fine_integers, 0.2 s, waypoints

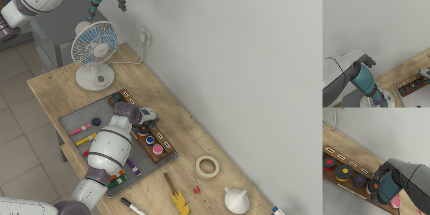R 847 -172 93, 0 0 -100, 100 -2 0, 48, tips 21 23 153, 33 92 154, 9 92 154. L 817 92 581, 0 0 -100, -100 0 0, 119, tips 21 14 152, 30 -130 154, 6 -130 154. Base. Camera 283 -814 1371, 44 43 -79, 79 -60 12
84660,-17217,9266,-22425,-21998,50,4785,2119,2348,15291,3335,9168,15444,929,9178,15431,81683,9191,58063,22166,-22193,-22,11900,2137,1351,15194,2993,-12958,15361,581,-13009,15448,0,0,0

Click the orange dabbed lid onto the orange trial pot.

84759,-17228,8566,-22422,-22004,50,3308,2139,2984,15201,3287,8821,15397,927,8856,15395,81664,9173,58090,22167,-22194,-20,11900,2137,1350,15194,2994,-12957,15361,581,-13008,15449,-2,2,1
